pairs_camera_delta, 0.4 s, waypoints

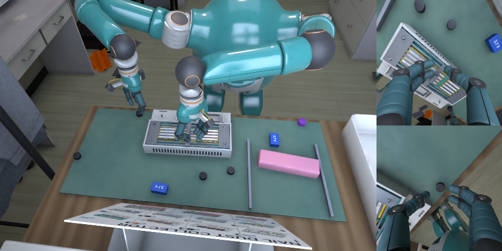R -179 -71 936, 3 65 76, -56 -62 55, 36, tips 0 -27 146, 12 26 146, -12 26 146. L 15 30 789, 4 65 76, -83 45 -34, 19, tips 0 19 145, 12 -17 146, -12 -18 147. Base. Camera 1519, -3 -65 -76

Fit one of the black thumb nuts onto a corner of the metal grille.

R: position x=+0 y=+0 z=+0 rotation rx=+0.0 ry=+0.0 rz=+0.0 grip=+1 thumb thumb_x=+0 thumb_y=+0 thumb_z=+0 index index_x=+0 index_y=+0 index_z=+0 middle middle_x=+0 middle_y=+0 middle_z=+0 | L: position x=+12 y=+29 z=-25 rotation rx=-1.2 ry=-21.8 rz=-24.9 grip=-1 thumb thumb_x=+0 thumb_y=+0 thumb_z=+0 index index_x=+0 index_y=+1 index_z=+0 middle middle_x=+0 middle_y=+0 middle_z=+0 | base forward=+0 left=+0 turn_left=+0.0
